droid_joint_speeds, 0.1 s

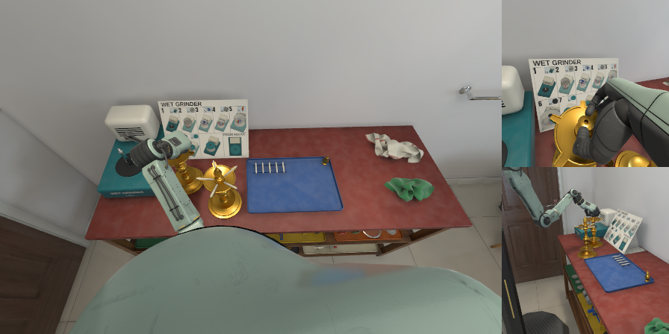R joints -11 18 102 -28 -85 74, 708 45 249, 37 21 -90, 49 -87 0, 14, tips 23 32 129, 24 78 131, 8 54 76, -13 51 68. Torso joints 752. Base. Head -23 57. Camera 95 -28 939, 50 -22 -84, -40 -92 0

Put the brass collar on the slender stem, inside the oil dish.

[0.00, -0.02, -0.05, 0.00, 0.06, 0.03, 1.00, 0.000, 0.000, 0.000, 0.000, 0.000, 0.000, 0.000, 0.000, 0.000, 0.000, 0.000, 0.000, -0.001, 0.000, 0.000, 0.00, 0.00, 0.00]
